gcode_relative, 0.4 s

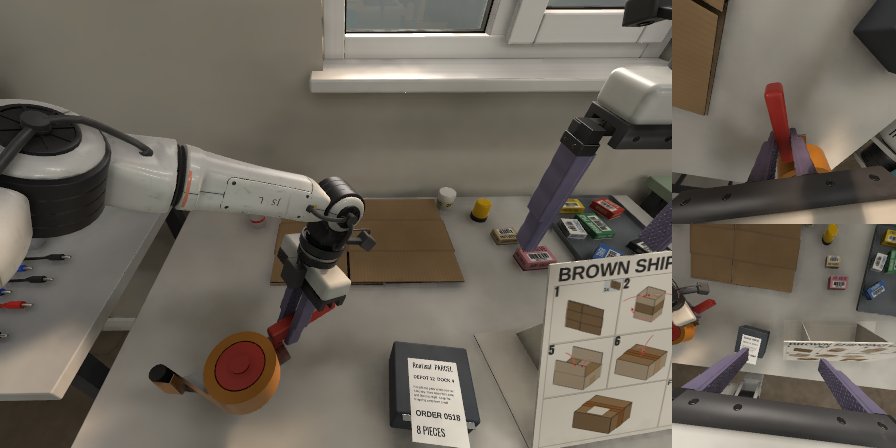R 391 -280 336, 0 0 -100, 0 -100 0, 128. L 427 84 66, -24 33 -91, -82 -57 0, 22. Base. Head 0 43. Camera 153 0 576, 73 0 -68, 0 -100 0

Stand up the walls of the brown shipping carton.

T2 G91 G1 X0.1 Y26.6 Z8.9 A0.0 B0.0 C26.5 S0.1
